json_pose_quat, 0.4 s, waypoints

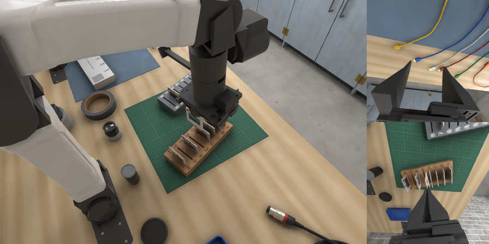R 330 -257 945, 1 0 -100, 95 30 1, 1. L 397 295 926, -1 2 -100, 1 100 2, 75. Camera 190 -535 1340, 22 55 -81, 87 -48 -9
{"right": {"position": [0.330, -0.257, 0.945], "rotation": [0.005, 0.593, 0.805, 0.004], "gripper": 0.001}, "left": {"position": [0.397, 0.295, 0.926], "rotation": [0.003, -0.003, -1.000, -0.009], "gripper": 0.075}}

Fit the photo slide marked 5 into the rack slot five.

{"right": {"position": [0.385, -0.109, 0.945], "rotation": [-0.032, 0.599, 0.800, 0.027], "gripper": 0.000}}
